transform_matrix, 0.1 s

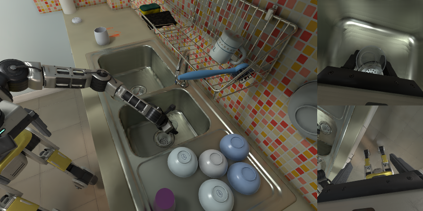R 341 12 1151, 0 0 -100, 0 -100 0, 110. L 575 473 715, 37 37 -85, 71 -70 0, 60. Camera 688 -42 1524, -23 60 -76, 94 35 -1
right matrix: 1.000 0.000 0.001 0.341 0.000 -1.000 0.002 0.012 0.001 -0.002 -1.000 1.151; gripper: 0.110
left matrix: 0.597 0.710 0.374 0.575 0.604 -0.704 0.374 0.473 0.528 0.003 -0.849 0.715; gripper: 0.060

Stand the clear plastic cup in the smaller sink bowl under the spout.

left matrix: 0.597 0.710 0.374 0.575 0.604 -0.704 0.373 0.473 0.528 0.003 -0.849 0.714; gripper: 0.056
